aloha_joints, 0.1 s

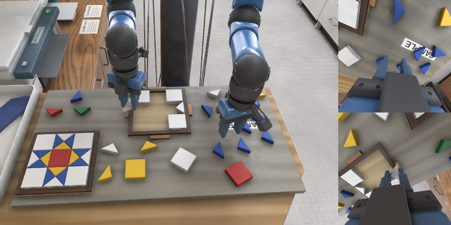R joints -9 3 111 -1 -114 27, 436 -162 75, 0 -1 -100, -31 -95 1, 25. L joints -11 17 91 0 -108 -152, 528 132 68, -1 0 -100, -30 96 0, 36. Torso joints 759. Base. Camera 957 -54 669, -63 2 -77, 0 100 2
[-0.184, 0.304, 1.583, 0.004, -1.893, -2.656, 0.39, -0.156, 0.049, 1.942, -0.011, -1.990, 0.467, 0.27, 0.759, 0.000, 0.000, 0.000]

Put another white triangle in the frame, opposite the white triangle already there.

[-0.117, 0.350, 1.502, 0.003, -1.858, -2.670, 0.39, -0.191, 0.037, 1.947, -0.001, -1.978, 0.228, 0.23, 0.759, 0.000, 0.000, 0.000]
